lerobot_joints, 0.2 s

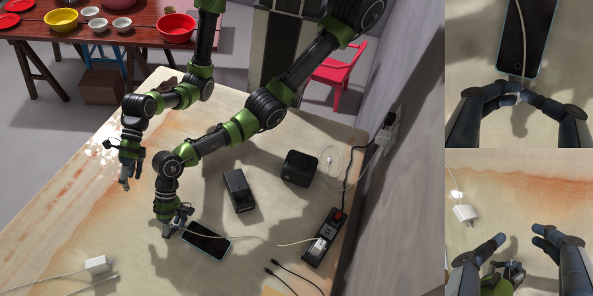R joints 5 13 110 14 -66 160, 649 -240 906, 32 -1 -95, -92 -25 -31, 42, tips 0 -30 146, 12 29 147, -12 29 146. L joints -32 43 48 -33 -64 -142, 684 -63 800, -1 21 -98, 100 4 0, 1, tips 0 11 129, 12 -4 131, -12 -10 130. Torso joints 558. Base. Camera 1028 233 1752, -57 -25 -78, -41 91 1
{"right_j1.pos": 4.6, "right_j2.pos": 13.2, "right_j3.pos": 109.6, "right_j4.pos": 13.9, "right_j5.pos": -66.0, "right_j6.pos": 160.4, "right_grip.pos": 33, "right_thumb_x.pos": 0.0, "right_thumb_y.pos": -29.8, "right_thumb_z.pos": 145.6, "right_index_x.pos": 11.5, "right_index_y.pos": 29.3, "right_index_z.pos": 146.9, "right_middle_x.pos": -11.5, "right_middle_y.pos": 28.6, "right_middle_z.pos": 146.1, "left_j1.pos": -32.0, "left_j2.pos": 43.2, "left_j3.pos": 47.6, "left_j4.pos": -33.5, "left_j5.pos": -64.4, "left_j6.pos": -142.2, "left_grip.pos": 0, "left_thumb_x.pos": 0.0, "left_thumb_y.pos": 10.7, "left_thumb_z.pos": 129.0, "left_index_x.pos": 11.5, "left_index_y.pos": -3.7, "left_index_z.pos": 130.8, "left_middle_x.pos": -11.5, "left_middle_y.pos": -10.3, "left_middle_z.pos": 130.1, "t1.pos": 558.3, "forward.pos": 0.0, "left.pos": 0.0, "turn_left.pos": 0.0}

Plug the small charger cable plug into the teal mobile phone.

{"right_j1.pos": 4.6, "right_j2.pos": 13.2, "right_j3.pos": 109.6, "right_j4.pos": 13.9, "right_j5.pos": -66.0, "right_j6.pos": 160.4, "right_grip.pos": 33, "right_thumb_x.pos": 0.0, "right_thumb_y.pos": -30.7, "right_thumb_z.pos": 145.5, "right_index_x.pos": 11.5, "right_index_y.pos": 29.2, "right_index_z.pos": 147.0, "right_middle_x.pos": -11.5, "right_middle_y.pos": 28.7, "right_middle_z.pos": 146.0, "left_j1.pos": -32.1, "left_j2.pos": 42.8, "left_j3.pos": 52.3, "left_j4.pos": -32.5, "left_j5.pos": -68.0, "left_j6.pos": -144.7, "left_grip.pos": 0, "left_thumb_x.pos": 0.0, "left_thumb_y.pos": 6.2, "left_thumb_z.pos": 127.0, "left_index_x.pos": 11.5, "left_index_y.pos": -1.5, "left_index_z.pos": 129.3, "left_middle_x.pos": -11.5, "left_middle_y.pos": -8.1, "left_middle_z.pos": 129.4, "t1.pos": 558.3, "forward.pos": 0.0, "left.pos": 0.0, "turn_left.pos": 0.0}
